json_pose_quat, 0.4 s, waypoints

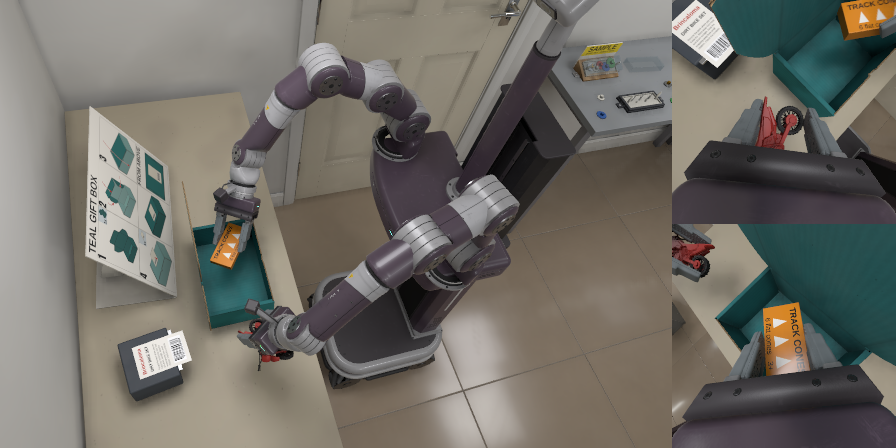R 542 -21 139, 33 59 -74, 83 -56 -7, 54. L 528 206 139, 36 -45 -82, -79 -61 -1, 59. Base. Camera 620 619 1270, -26 -48 -84, -95 28 14
{"right": {"position": [0.542, -0.021, 0.139], "rotation": [0.201, -0.828, -0.426, -0.303], "gripper": 0.054}, "left": {"position": [0.528, 0.206, 0.139], "rotation": [0.131, 0.854, -0.424, 0.273], "gripper": 0.059}, "base": [0.000, 0.000, 0.000]}

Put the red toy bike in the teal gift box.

{"right": {"position": [0.545, 0.009, 0.130], "rotation": [0.252, -0.707, -0.596, -0.286], "gripper": 0.045}, "left": {"position": [0.528, 0.207, 0.139], "gripper": 0.049}}
